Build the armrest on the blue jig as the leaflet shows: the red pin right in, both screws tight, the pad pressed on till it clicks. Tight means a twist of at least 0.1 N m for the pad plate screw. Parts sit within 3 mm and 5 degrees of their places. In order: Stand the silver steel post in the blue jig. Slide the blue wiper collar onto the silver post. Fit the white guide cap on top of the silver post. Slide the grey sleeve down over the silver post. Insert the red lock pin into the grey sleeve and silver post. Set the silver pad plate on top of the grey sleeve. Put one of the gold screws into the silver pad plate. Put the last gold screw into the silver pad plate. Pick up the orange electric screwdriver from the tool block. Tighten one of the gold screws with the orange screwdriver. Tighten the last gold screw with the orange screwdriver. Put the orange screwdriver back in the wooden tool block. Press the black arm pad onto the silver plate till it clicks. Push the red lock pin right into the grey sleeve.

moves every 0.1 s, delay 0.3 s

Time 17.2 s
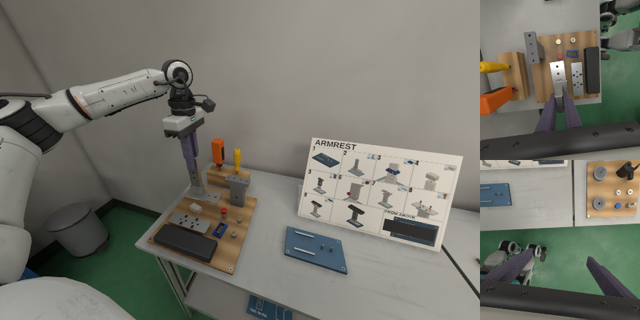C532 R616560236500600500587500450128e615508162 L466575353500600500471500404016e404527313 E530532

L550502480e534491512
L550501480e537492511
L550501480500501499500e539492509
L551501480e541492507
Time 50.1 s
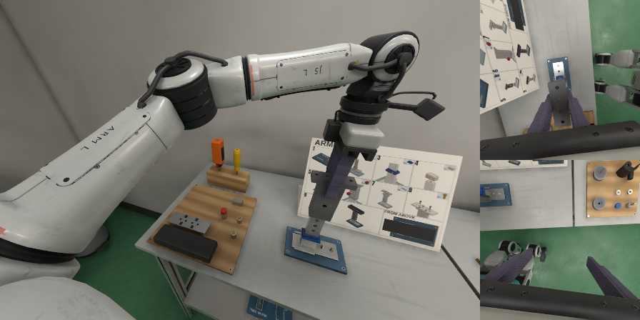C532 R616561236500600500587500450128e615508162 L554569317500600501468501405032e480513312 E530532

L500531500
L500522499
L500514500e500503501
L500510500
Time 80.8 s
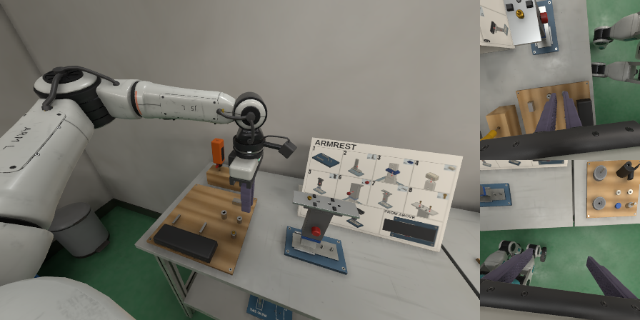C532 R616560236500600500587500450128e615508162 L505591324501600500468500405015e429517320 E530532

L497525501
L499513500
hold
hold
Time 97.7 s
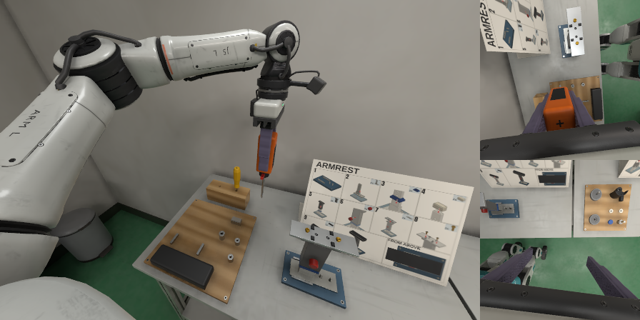C532 R616560236500600500587500450128e615508162 L521561335500600501464500407042e449505317 E530532

L531486463
L528491466500500499500
L519502476e515495492
L509511488e506500498
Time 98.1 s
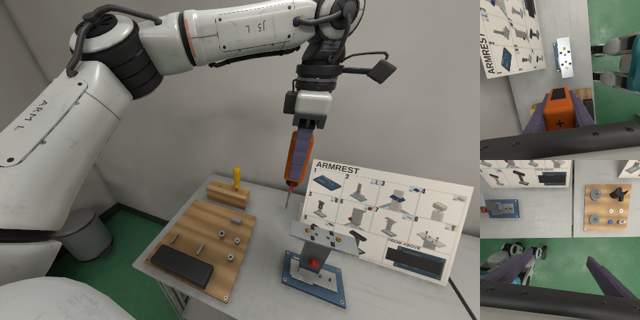C532 R616560236500600500587500450128e615508162 L535555318500600500464500407042e461500312 E530532

L503509497e501502501
L501503500e500501500
hold
hold
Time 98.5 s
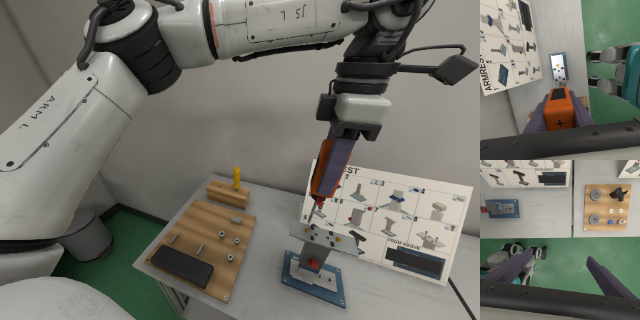C532 R616561236500600500587500450128e615508162 L543556307500600501464501407042e469499309 E530532

L499500500
L499506500
L499512499
L500514499
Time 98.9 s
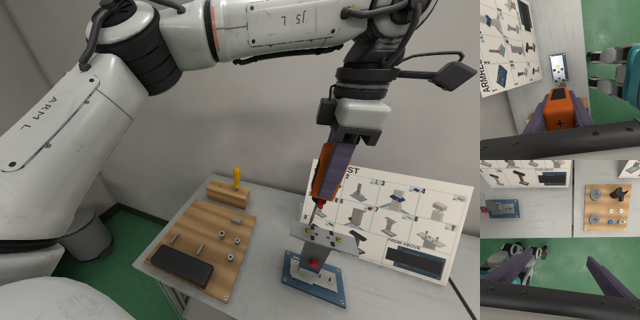C532 R616560236500600500587500450128e615508162 L544556307500600500464500407042e469499309 E530532

L500512500
hold
L500509500
L501508500
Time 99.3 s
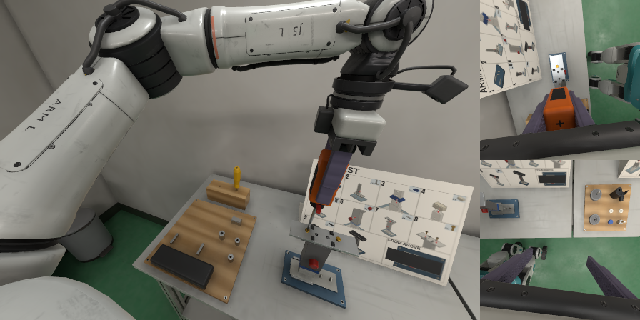C532 R616560236500600500587500450128e615508162 L544560307501600501464501407042e469500310 E530532

L501507500
L500506500
hold
hold
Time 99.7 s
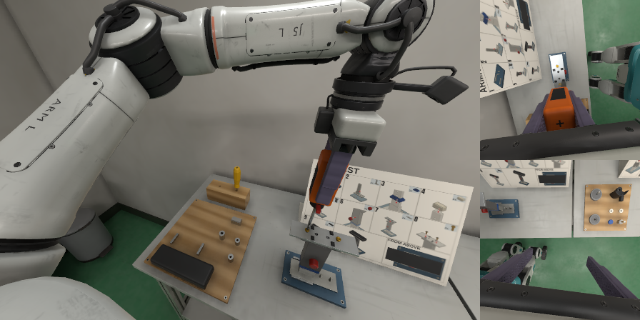C532 R616560236500600500587500450128e615508162 L544560307500600501465501407042e469500310 E530532

hold
hold
hold
hold
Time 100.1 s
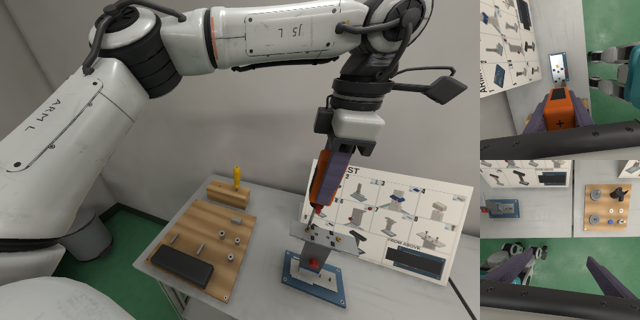C532 R616560236500600500587500450128e615508162 L544560307501600501464501407042e469500310 E530532

L501506500
hold
hold
hold
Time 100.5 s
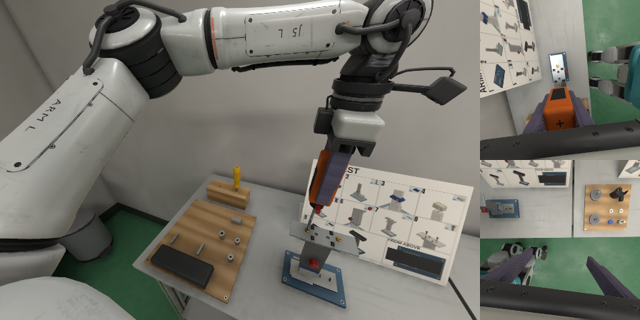C532 R616560236500600500587500450128e615508162 L544560307500600501464501407042e469500310 E530532

L500506500
hold
hold
hold
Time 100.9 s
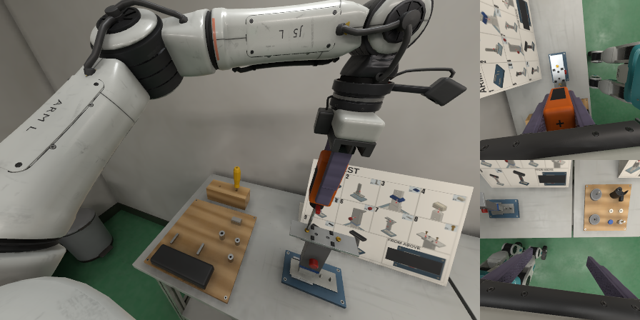C532 R616560236500600500587500450128e615508162 L544560307500600501464501407042e469500310 E530532

L501506499
hold
hold
L500506500
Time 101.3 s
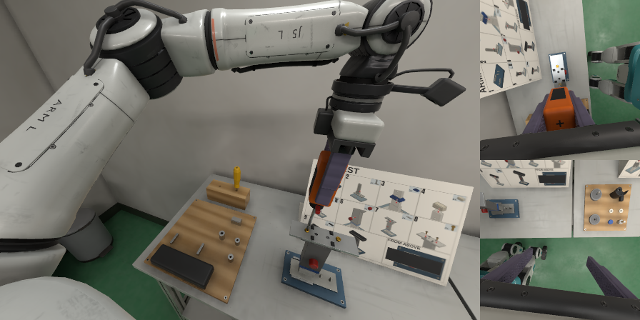C532 R616560236500600500587500450128e615508162 L544560307500600501464501407042e469500310 E530532

hold
hold
hold
hold
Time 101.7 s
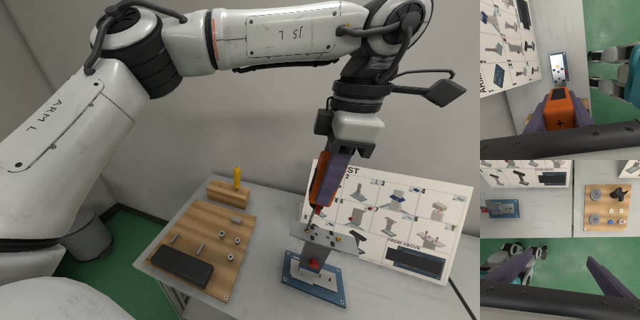C532 R616560236500600500587500450128e615508162 L544560307500600501465501407042e469500310 E530532

L501506499
hold
hold
hold
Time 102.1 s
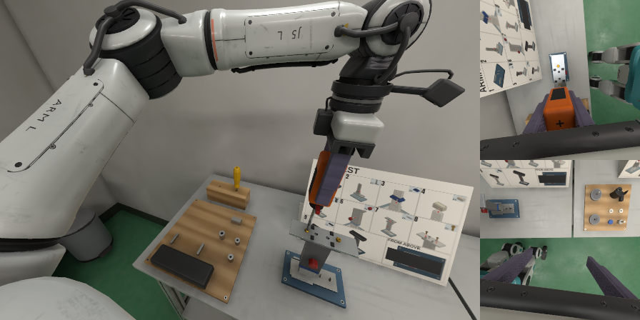C532 R616560236500600500587500450128e615508162 L544561307501600501465502406042e468500310 E530532

hold
hold
hold
hold
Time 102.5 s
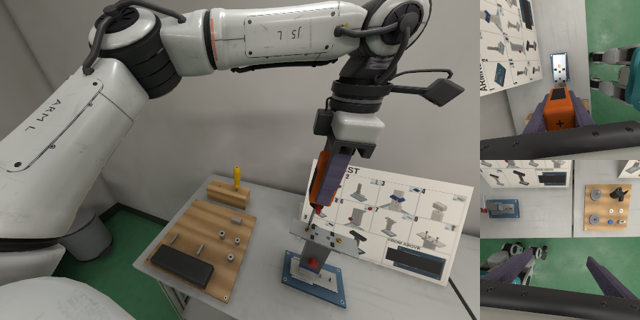C532 R616560236500600500587500450128e615508162 L544560307501600502467502406042e468500310 E530532

hold
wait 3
L500505498498495501500
L500503498498488501500
L500501498498491501500
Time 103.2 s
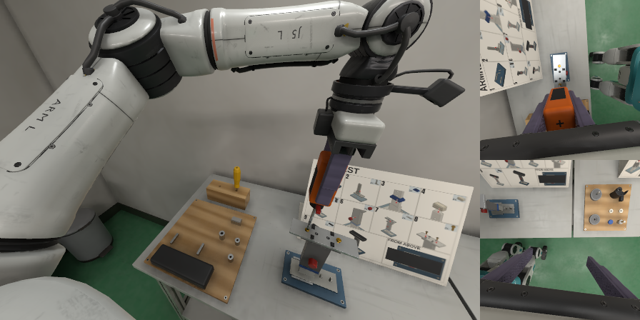C532 R616560236500600500587500450128e615508162 L544561307501600502467502406042e468500310 E530532

L500498499
L500492499
L501485499
L507481497500503500500
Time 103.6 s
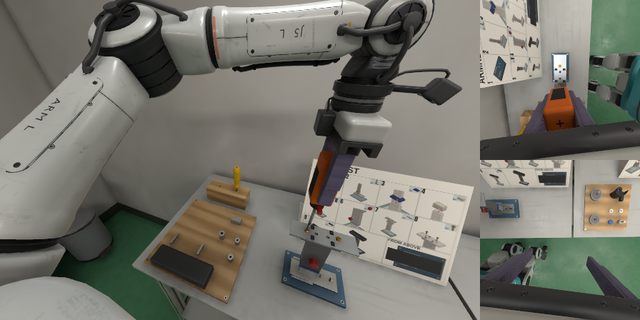C532 R616560236500600500587500450128e615508162 L544560307500600501477501403042e469500309 E530532

L516481493500506500500
L529487488499507500500
L537496485499508500500
L530507487499507500500
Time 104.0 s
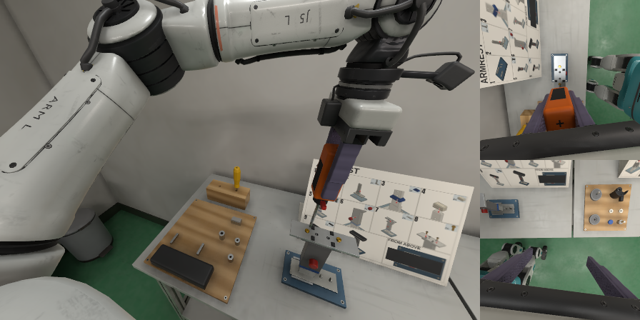C532 R616560236500600500587500450128e615508162 L545555306500600500476500403042e471498308 E530532

L516513493500505499500
L505509498500503499500
hold
hold
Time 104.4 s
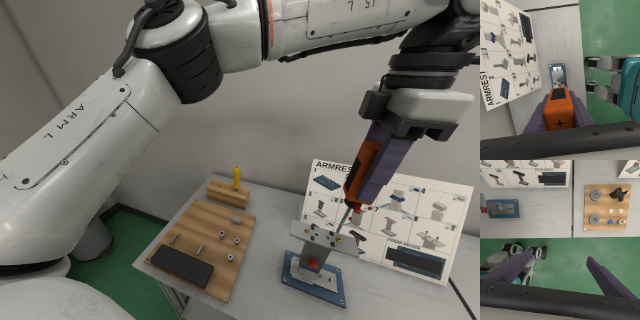C532 R616560236500600500587500450128e614508162 L558554301499600498465498406042e485501301 E530532

L501499500
hold
hold
L499501500
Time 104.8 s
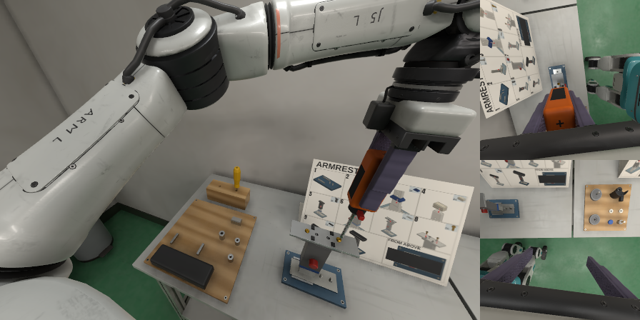C532 R616560236500600500587500450128e615508162 L560556300499600498462498407042e486502302 E530532

L500507502
L501512504
L501513503
L500512501
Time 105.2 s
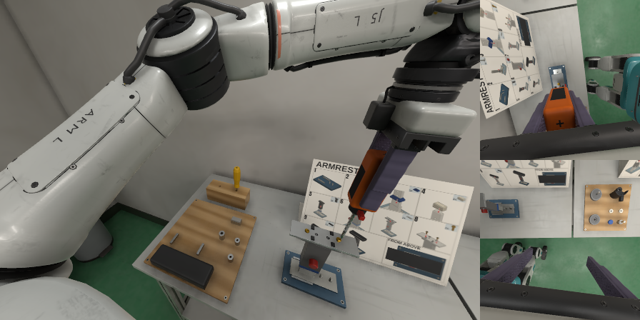C532 R616560236500600500587500450128e615508162 L560556300499600498462498407042e486502302 E530532

hold
L500508500
L500507500
hold
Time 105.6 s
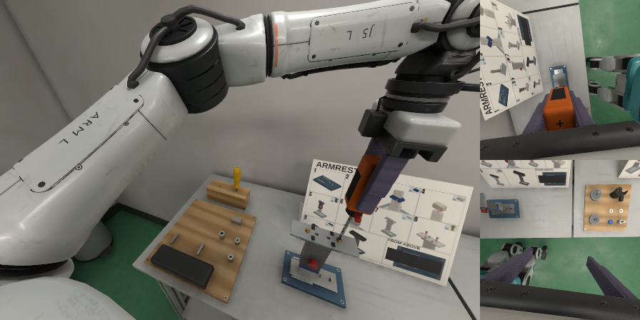C532 R616560236500600500587500450128e615508163 L560560301500600498463499407042e486503303 E530532

hold
L500506500
L500505500
hold
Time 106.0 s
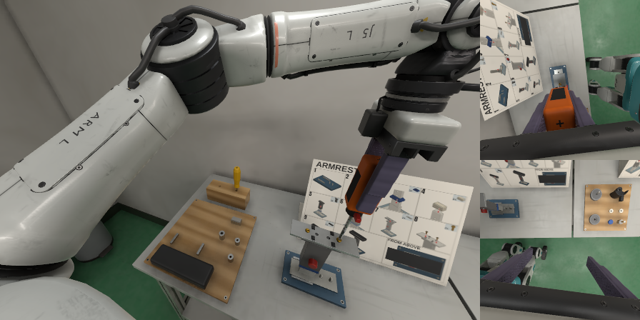C532 R616560236500600500587500450128e615508162 L560560301500600498463498407042e486503303 E530532

L499506500
hold
hold
L500506500
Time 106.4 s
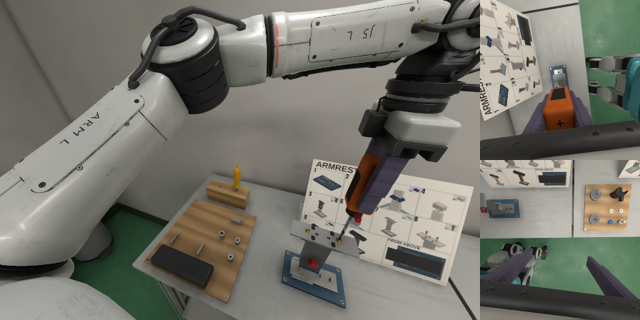C532 R616560236500600500587500450128e615508162 L560560301500600498463498407042e486503303 E530532

hold
hold
hold
hold
